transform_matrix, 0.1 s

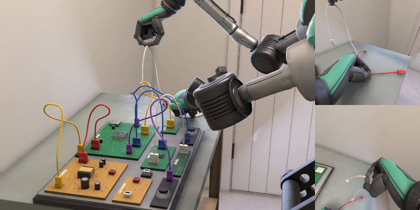R 588 -368 215, 4 17 -99, 98 -19 1, 0, tips 18 38 107, 19 51 108, 7 44 66, -10 42 59, -22 41 53. L 433 -343 15, -13 -55 -83, -85 49 -20, 0, tips 15 -45 123, 17 -54 126, 7 -45 63, -10 -43 56, -22 -42 51. Base. Camera 183 1012 514, 25 -91 -32, -97 -26 0
right matrix: 0.182 0.983 0.038 0.588 0.969 -0.186 0.165 -0.368 0.169 0.007 -0.986 0.215; gripper: 0.000; thumb: 0.018 0.038 0.107; index: 0.019 0.051 0.108; middle: 0.007 0.044 0.066; ring: -0.010 0.042 0.059; little: -0.022 0.041 0.053
left matrix: -0.517 -0.847 -0.125 0.433 -0.677 0.494 -0.546 -0.343 0.524 -0.197 -0.828 0.015; gripper: 0.000; thumb: 0.015 -0.045 0.123; index: 0.017 -0.054 0.126; middle: 0.007 -0.045 0.063; ring: -0.010 -0.043 0.056; little: -0.022 -0.042 0.051
base: 0.000 0.000 0.000

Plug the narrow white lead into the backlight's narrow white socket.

right matrix: 0.080 0.997 0.020 0.602 0.982 -0.082 0.168 -0.363 0.169 0.006 -0.986 0.200; thumb: 0.018 0.042 0.105; index: 0.020 0.047 0.106; little: -0.021 0.041 0.053
left matrix: -0.516 -0.848 -0.125 0.434 -0.680 0.493 -0.543 -0.343 0.522 -0.195 -0.831 0.011; thumb: 0.016 -0.056 0.119; index: 0.019 -0.039 0.120
